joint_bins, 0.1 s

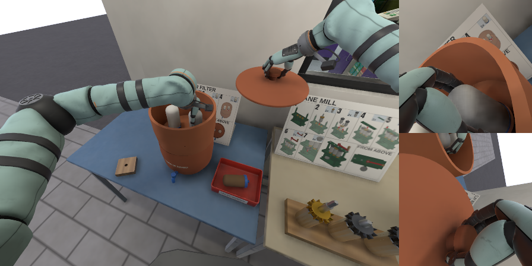R joints 96 51 -60 56 129 -78 -44, 691 -180 418, 43 -7 -90, 15 99 0, 23, tips 13 19 104, 18 55 105, 3 54 105. L joints 88 49 -68 101 84 -93 97, 574 89 293, -1 0 -100, -100 6 1, 57, tips 13 -4 105, 18 -74 105, 4 -74 106. Torso joints 230. Base. Head 8 38. Camera 156 11 654, 68 10 -72, 13 -99 -2

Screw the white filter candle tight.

128 128 128 128 128 128 128 23 128 128 128 128 128 128 128 128 128 140 118 115 118 148 101 182 181 128 128 128 128 128 128 128 128 128 128 128 128 128 128 128
